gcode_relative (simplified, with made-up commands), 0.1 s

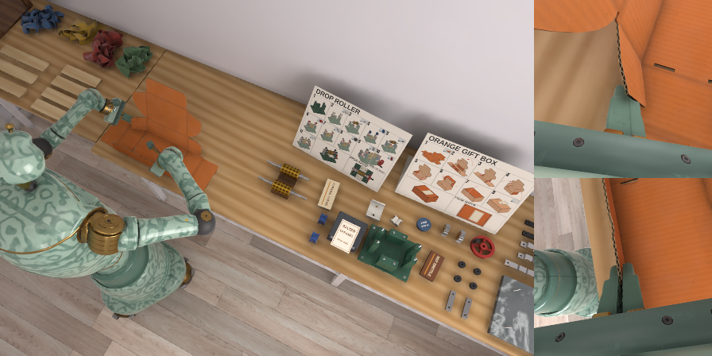R 398 -61 56, -4 58 -81, 100 4 -2, 3. L 534 168 34, 27 -59 -76, -96 -20 -19, 0. Base. Camera 36 -837 1527, 34 21 -92, 49 -87 -2

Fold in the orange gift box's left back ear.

T1 G91 G1 X0.0 Y0.0 Z0.0 A0.0 B0.0 C0.0 S0.0
T2 G91 G1 X-12.5 Y-7.0 Z0.4 A3.5 B-0.8 C0.5 S0.0
